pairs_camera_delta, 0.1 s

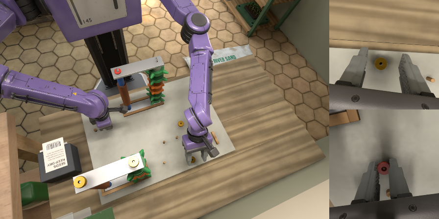R -244 65 780, -6 40 91, 36 86 -36, 19. L 121 189 686, 8 79 60, -96 21 -16, 51. Base. Camera 786, 6 -40 -91

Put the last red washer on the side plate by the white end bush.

R: position x=+6 y=-10 z=-26 rotation rx=+0.0 ry=+0.2 rz=+0.5 grip=-19 | L: position x=+0 y=+0 z=+0
